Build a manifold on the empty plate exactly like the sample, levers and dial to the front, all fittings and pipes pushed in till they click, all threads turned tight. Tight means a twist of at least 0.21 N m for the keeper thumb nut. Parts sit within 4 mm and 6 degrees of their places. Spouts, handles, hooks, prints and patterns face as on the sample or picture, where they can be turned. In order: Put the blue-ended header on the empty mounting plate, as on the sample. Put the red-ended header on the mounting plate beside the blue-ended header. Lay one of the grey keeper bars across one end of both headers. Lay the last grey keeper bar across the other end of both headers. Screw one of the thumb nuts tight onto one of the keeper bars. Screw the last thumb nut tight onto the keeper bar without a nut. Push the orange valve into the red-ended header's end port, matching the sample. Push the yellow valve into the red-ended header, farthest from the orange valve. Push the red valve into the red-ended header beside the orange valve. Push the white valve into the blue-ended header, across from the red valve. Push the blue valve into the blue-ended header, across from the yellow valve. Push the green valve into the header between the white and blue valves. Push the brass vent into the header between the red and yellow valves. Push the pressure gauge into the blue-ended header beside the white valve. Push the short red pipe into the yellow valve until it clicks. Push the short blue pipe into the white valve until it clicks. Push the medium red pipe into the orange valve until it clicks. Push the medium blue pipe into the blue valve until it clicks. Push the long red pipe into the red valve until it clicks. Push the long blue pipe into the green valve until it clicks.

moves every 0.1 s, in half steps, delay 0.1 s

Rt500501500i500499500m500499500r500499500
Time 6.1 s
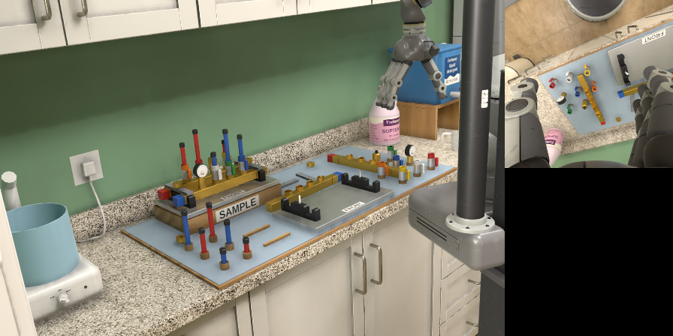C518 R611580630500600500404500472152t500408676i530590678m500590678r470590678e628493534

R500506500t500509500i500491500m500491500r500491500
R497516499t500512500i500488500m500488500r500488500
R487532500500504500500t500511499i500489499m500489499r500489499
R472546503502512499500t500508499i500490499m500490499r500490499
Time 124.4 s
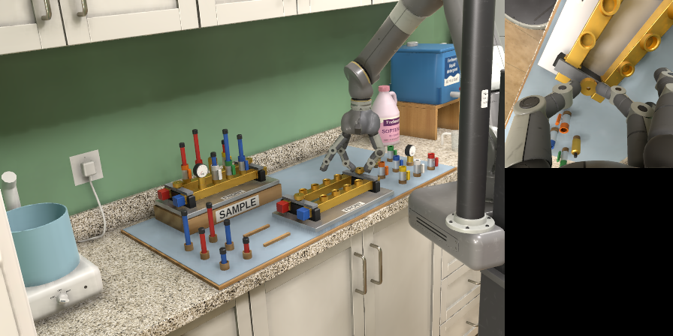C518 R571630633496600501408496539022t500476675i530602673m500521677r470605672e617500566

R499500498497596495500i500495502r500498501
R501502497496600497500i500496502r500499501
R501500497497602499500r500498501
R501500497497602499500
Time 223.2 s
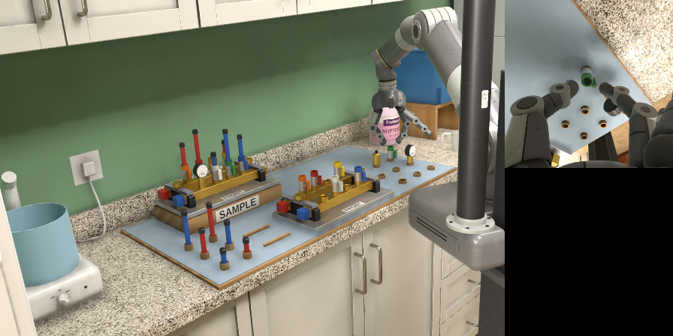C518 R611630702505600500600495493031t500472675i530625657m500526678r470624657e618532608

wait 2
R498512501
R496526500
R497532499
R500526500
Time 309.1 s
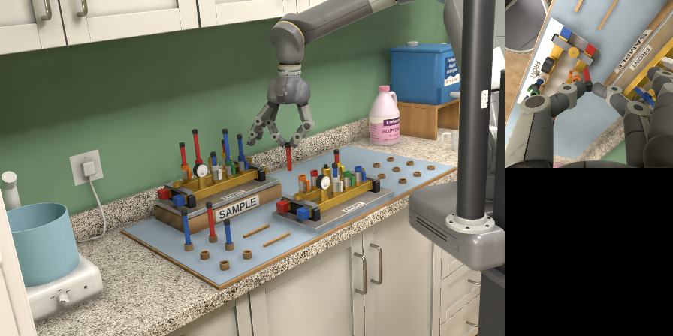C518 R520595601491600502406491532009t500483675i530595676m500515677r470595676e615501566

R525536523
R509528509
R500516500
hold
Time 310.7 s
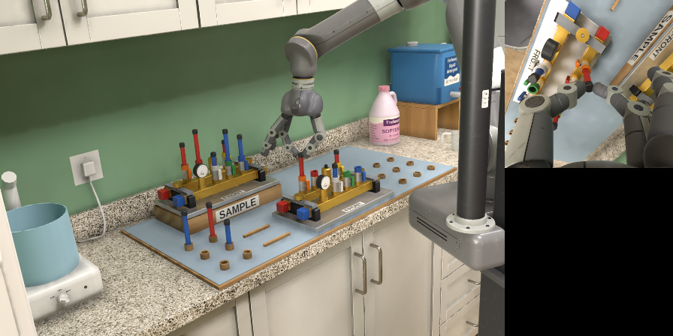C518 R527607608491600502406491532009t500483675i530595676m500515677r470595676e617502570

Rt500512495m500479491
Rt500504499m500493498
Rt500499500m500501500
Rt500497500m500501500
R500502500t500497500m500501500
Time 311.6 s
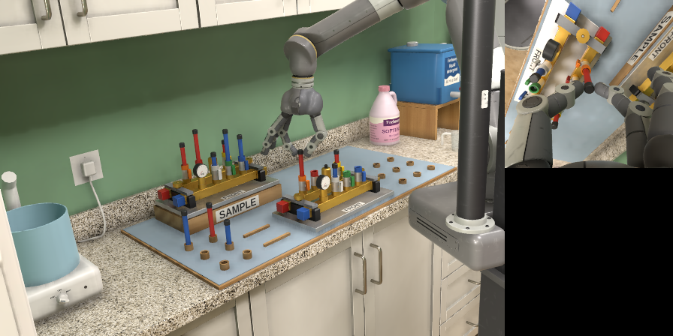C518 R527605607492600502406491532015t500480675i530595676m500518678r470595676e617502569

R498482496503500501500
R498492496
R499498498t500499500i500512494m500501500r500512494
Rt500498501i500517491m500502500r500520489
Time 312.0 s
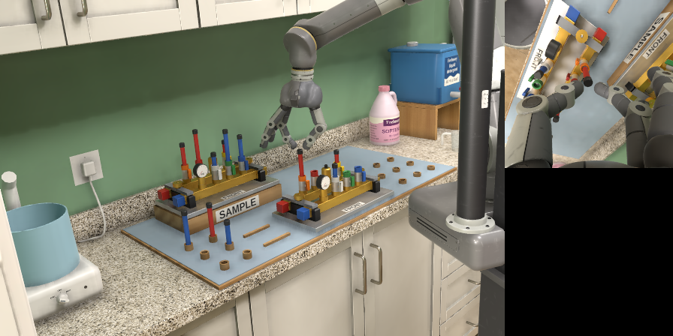C518 R526600607491600503406491532015t500480675i530595676m500518678r470595676e618500566

Ri500517490r500520488
Rt500498501i500516489r500516489
Rt500504500i500515488m500496500r500513490
Ri500511491
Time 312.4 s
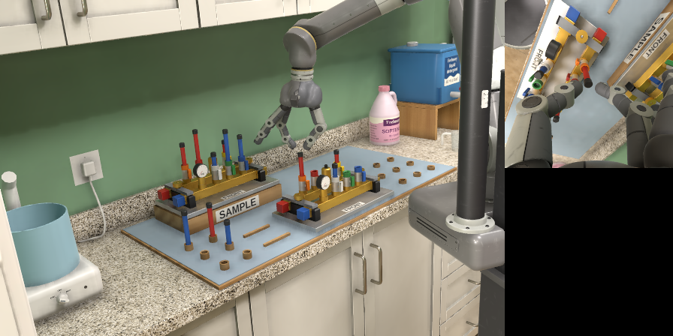C518 R526600607491600503406491532019t500478676i530614666m500520678r470616664e618500566

Rm500496500
Rt500504500m500496500
Rt500504500m500496500
Rm500496500
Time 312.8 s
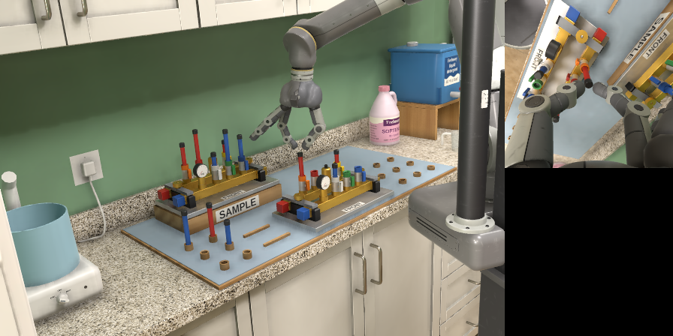C518 R526600607491600503406491532011t500482675i530624657m500516678r470625657e618500566

R500502500t500504500m500496500
R500506500t500504500m500496500
R500510500t500504500m500495500
R500514500t500504500m500496500
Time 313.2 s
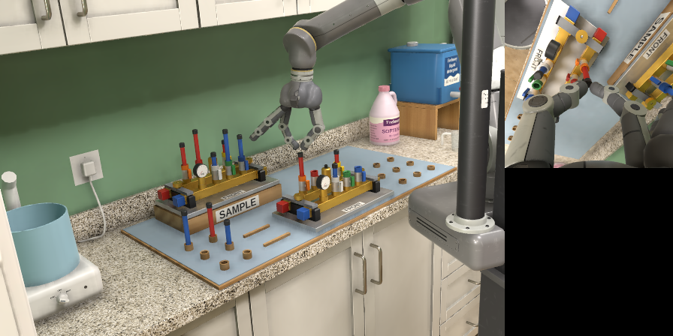C518 R526601607491600503406491532002t500486675i530625657m500511678r470625657e618500566

R502518499t500502499i500500501m500496498
R502520499t500512495i500495504m500481491r500497502
R502518499t500515493i500493506m500477488r500491507e502504513
R502524499t500518491i500491507m500471484
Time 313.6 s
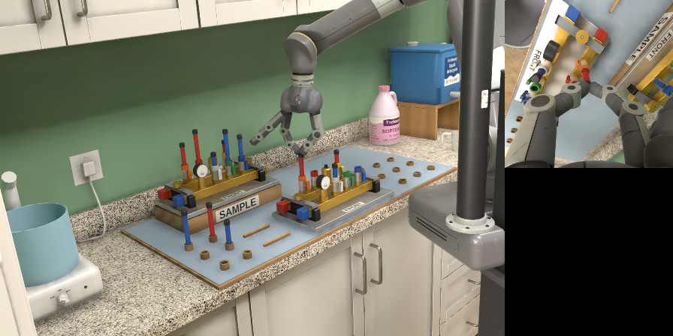C518 R526604607491600503406491532000t500489675i530624658m500509678r470624658e617501567

R501528502t500518491i500496503m500470484r500492506
R503532501t500518491m500469483r500492506
R503532501t500519491r500492505
R504532503i500502498m500467482r500492505
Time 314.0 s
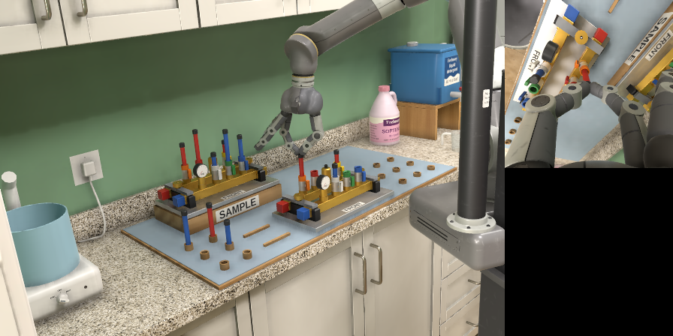C518 R526605606490599504406489532000t500491674i530611668m500509677r470614666e618501568

Rt500520490m500466481r500493504
Rm500465480r500495503
hold
R504526503t500519490m500467481r500499501
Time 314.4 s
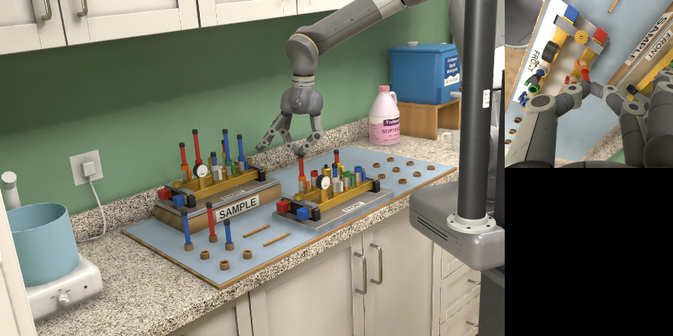C518 R526605606490599504406489532000t500491674i530608670m500509677r470606671e618501568

R504514503t500506496i500506496m500483491r500508495
R503490501t500490501i500512491m500505499r500515490
R498456496t500483502i500512491m500515501r500516489
R481440480500498500500t500484502i500507494r500513490
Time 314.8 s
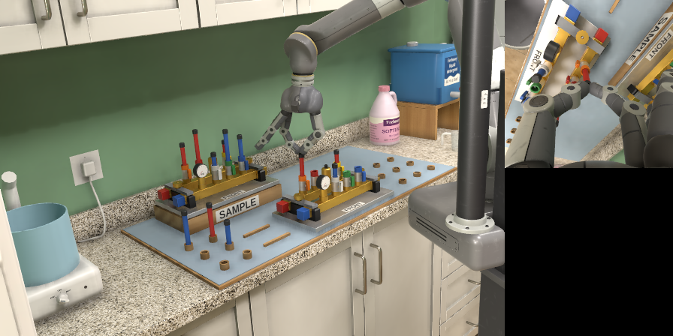C518 R526604606491600503406491532000t500489674i530611668m500509677r470611667e618501568

R455464451500496500500t500490501i500505496r500508493
R433498433499494498500i500505496
R424520426498492496500i500506495r500502498
R428526424499492498500i500505496
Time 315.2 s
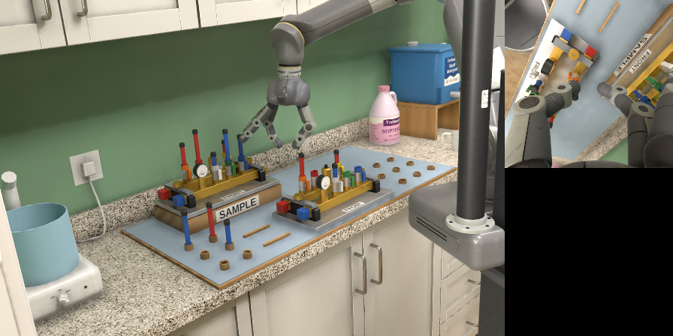C518 R515597595492600502405491529026t500474676i530618663m500524678r470624657e614501566

R428526424500494500500i500505496
R428526424500494500500e438530520
R426528425500492500500i500504496e435532517
R428528424500492500500e430532508
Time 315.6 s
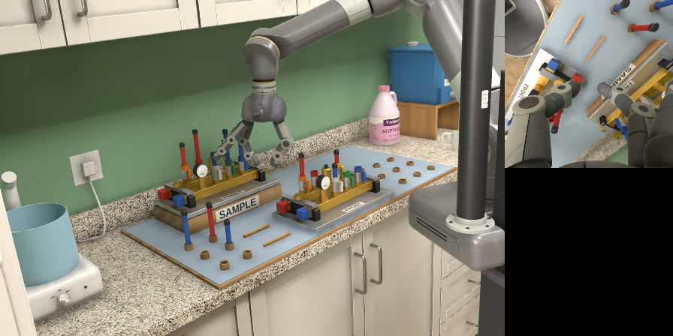C518 R501602581493600502403493525026t500474676i530621660m500524678r470624657e601507571

R430526423500492500500i500504496
R428528424500492500500
R431534430500494500500
R440546439498494501500
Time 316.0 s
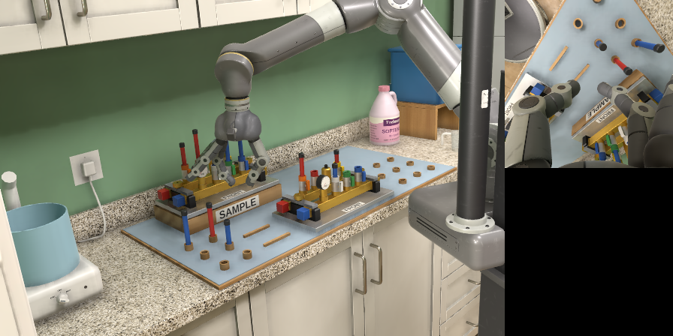C518 R483609562495600501402495519026t500474676i530621660m500524678r470624657e584514572

R457560455498496501500
R476562474
R490548489501498502500
R498528496
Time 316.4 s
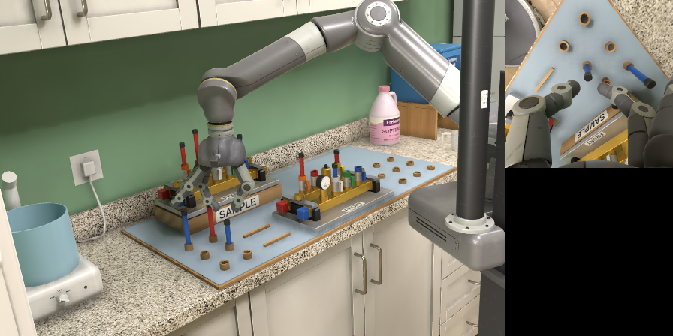C518 R475622554496600501401496516026t500474676i530621660m500524678r470624657e572523570

hold
hold
hold
hold
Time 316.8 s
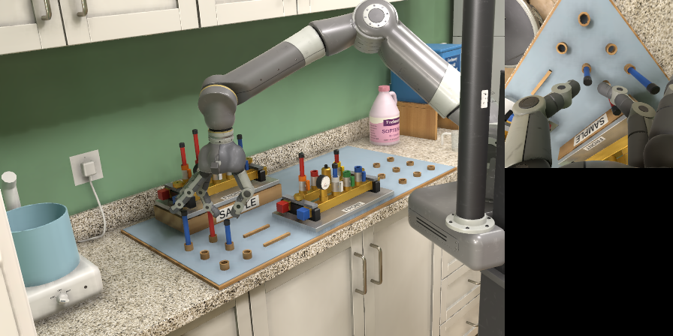C518 R475624554495600501401495516026t500474676i530621660m500524678r470624657e571524571

R501512502
R501526502
R501530502i500505496e493514513
R500524500
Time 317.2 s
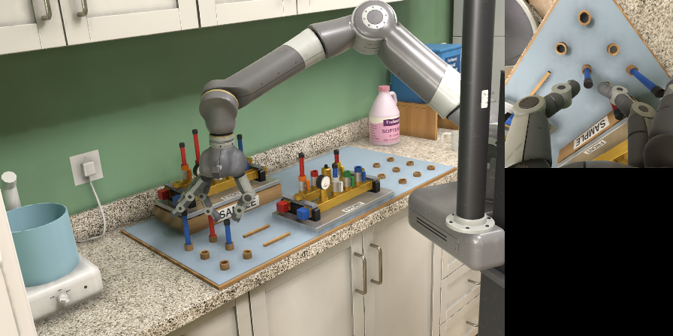C518 R475628554495600501401495516026t500474676i530622660m500524678r470624657e570525571

R502514499i500503497
hold
hold
R500500500
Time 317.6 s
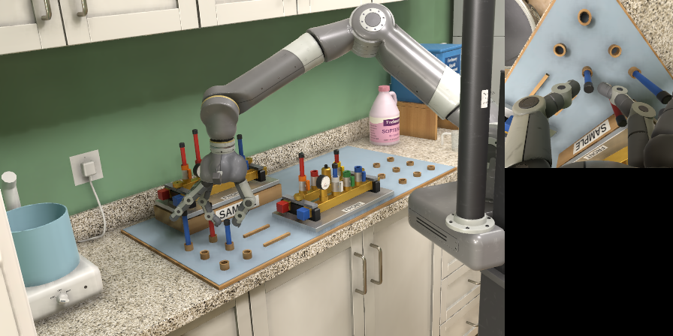C518 R475630554495600501401495516026t500474676i530625657m500524678r470624657e569526572

Rt500504500m500495500
Rt500505500
Rm500494500
Rt500505500m500494500
Rt500505500m500495500
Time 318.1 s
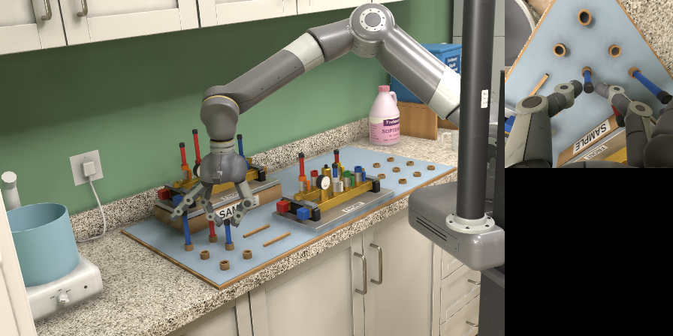C518 R475630554495600501401495516017t500478676i530625656m500518678r470624657e569526572

hold
Rt500503499i500499501m500493497r500499501
Rt500509496i500493506m500482492r500496504
R501498502t500515493m500474487r500493506
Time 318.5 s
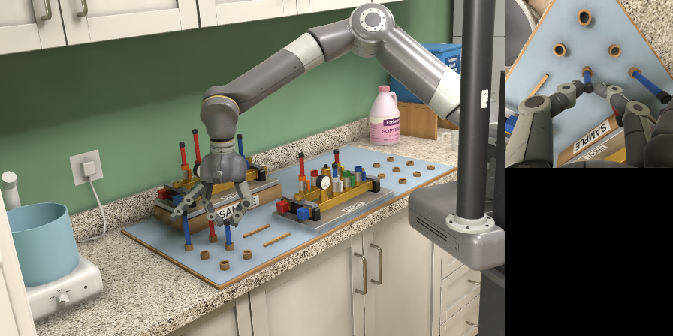C518 R475630554495600501401495516013t500481676i530625657m500517679r470624657e569526572

R500488500i500493506m500477489r500492506
R500470500t500516493i500492506m500474488r500492506
R500444500t500517493i500492506m500472487r500492506
R503420501i500492506r500492505
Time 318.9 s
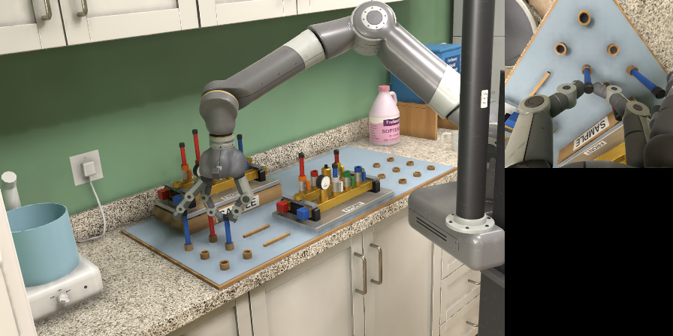C518 R475627554495600501401495516010t500482675i530617664m500515678r470616664e570525572

R513404507i500492505m500472486r500492505
R523402515i500492505r500492505
R545418531i500493504m500473487r500492505
R566438547i500493504r500492505e572456506
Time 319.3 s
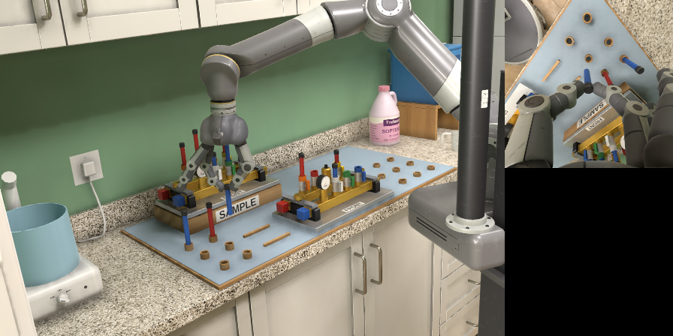C518 R478605556494600501401494515009t500482675i530605671m500515678r470605671e577518569

R580460556t500516493m500474487r500492504e582458508
R586478559500500500500
R589488560i500497501r500496502
R590490562
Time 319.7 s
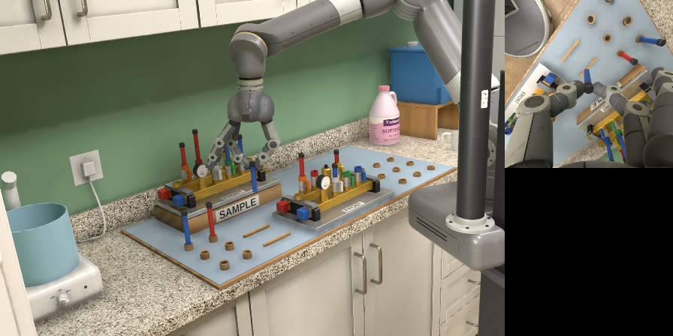C518 R496598568493600501401493515009t500482675i530600674m500515678r470597675e595508569

R590490562i500497501r500498501
R589490560500500500500i500497501
R588490559
R589490560
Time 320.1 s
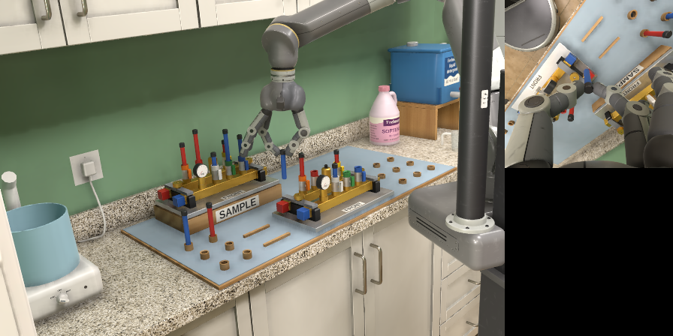C518 R516596581492600501401492515009t500482675i530596676m500515678r470595677e612500562

R590490562
R589490560500502500500
R589488560
R589488560
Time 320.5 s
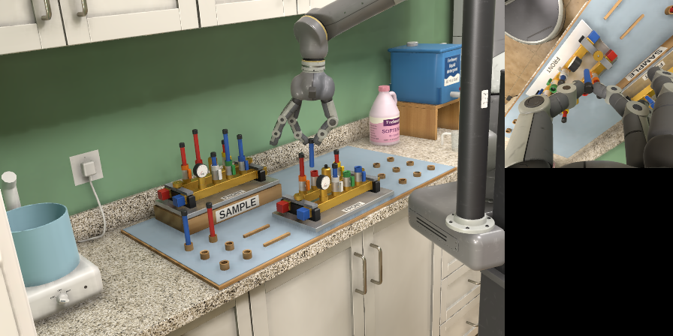C518 R533594593492600501402492516009t500482675i530595676m500515678r470594677e622495547

R587490561
R589492560
R588494559500500500500
R584506556
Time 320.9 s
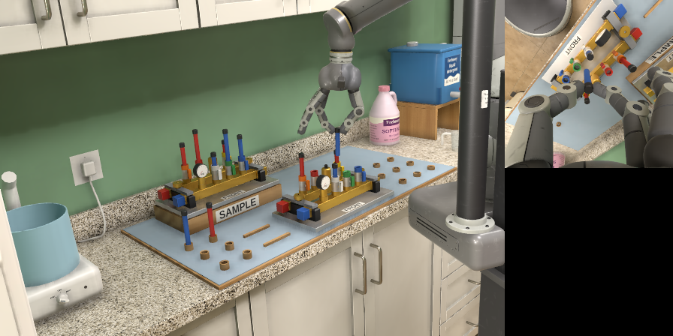C518 R555591608491600501402491516009t500482675i530595676m500515678r470594677e623493536

R565532543
R542554530
R522552516
R507536505
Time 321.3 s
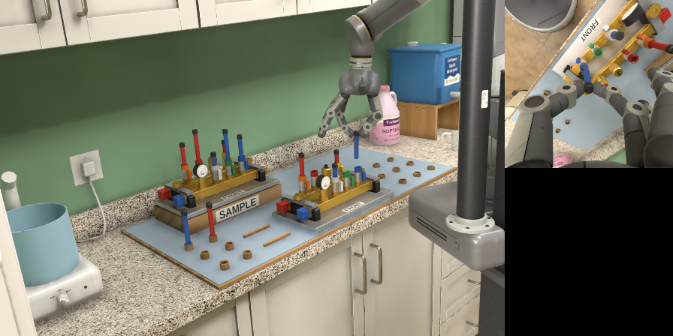C518 R567598616491600501402491516009t500482675i530595676m500515678r470594677e624493538

R499516498
R499504498
hold
hold
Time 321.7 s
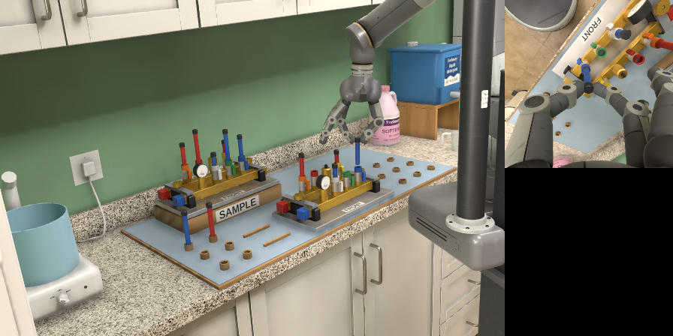C518 R568602616492600501402491516009t500482675i530595676m500515678r470594677e625494541

R497506499501500497500
R496514500503500496500
R498518501
R499516498
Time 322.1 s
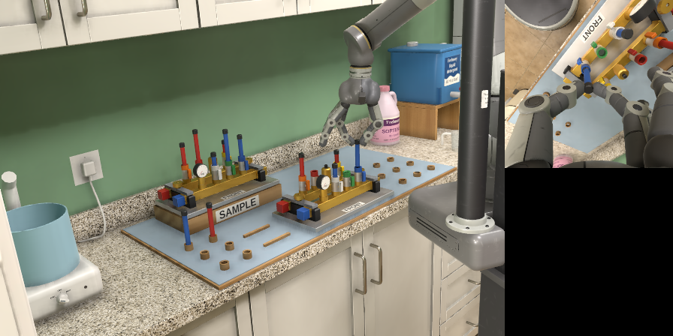C518 R567604617493600502402493516009t500482675i530595676m500515678r470594677e625494542

R499516498
R500516500
hold
hold
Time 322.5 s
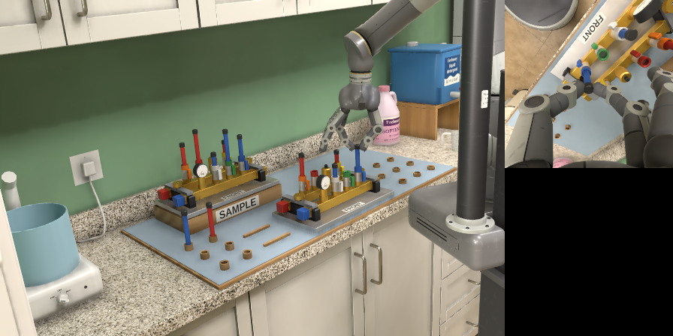C518 R567608616493600502402493516009t500482675i530595676m500515678r470594677e625494544

Rt500517493m500473487
hold
R500502500499500498500t500513495m500479491
Rt500504498m500492497
R500504500500498500500t500499500m500501500
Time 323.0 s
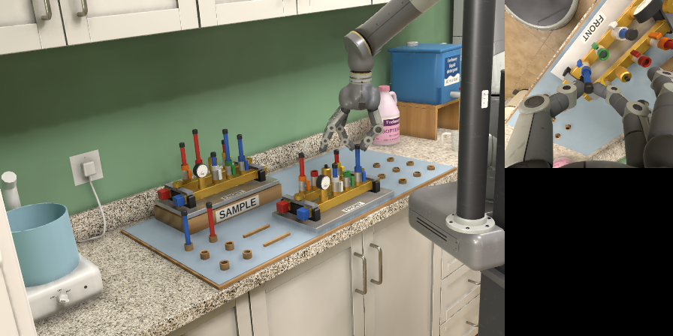C518 R567608616494600502401493516009t500482675i530595676m500515678r470594677e625494545

Rt500498500m500502500
R500500500500500500500t500497500m500503500
R500488500t500497500
R500476500
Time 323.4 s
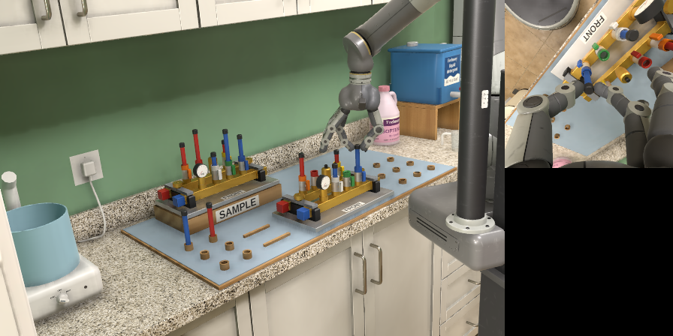C518 R567608616494600502401493515014t500480675i530595676m500517678r470594677e625494545

R500470500499502503500t500499500i500510495m500502500r500510495
R500474500498502505500i500519489m500502500r500517491
R500484500498500505500t500499501i500520488r500517490
Ri500518488r500516489
